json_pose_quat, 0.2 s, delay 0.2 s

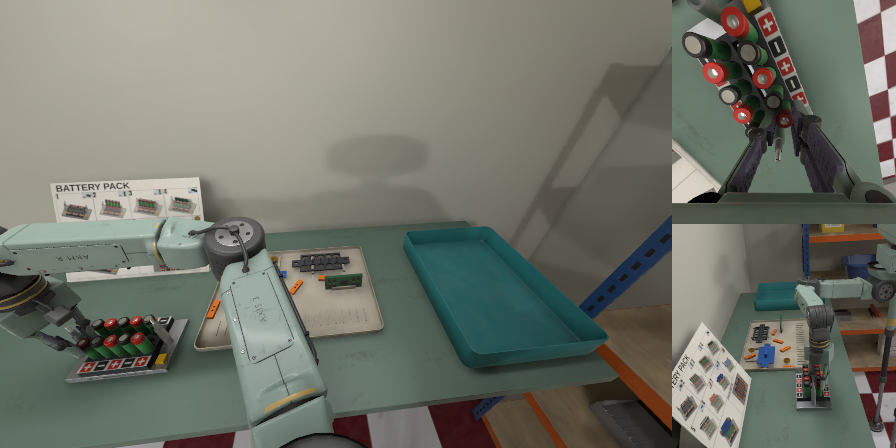R 549 481 91, 0 0 -100, -90 43 0, 19. Base. Camera 243 -11 562, 81 -10 -58, -12 -99 0
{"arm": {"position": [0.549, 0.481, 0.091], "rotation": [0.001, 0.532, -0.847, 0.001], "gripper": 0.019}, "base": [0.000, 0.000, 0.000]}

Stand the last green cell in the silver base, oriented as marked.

{"arm": {"gripper": 0.034}}
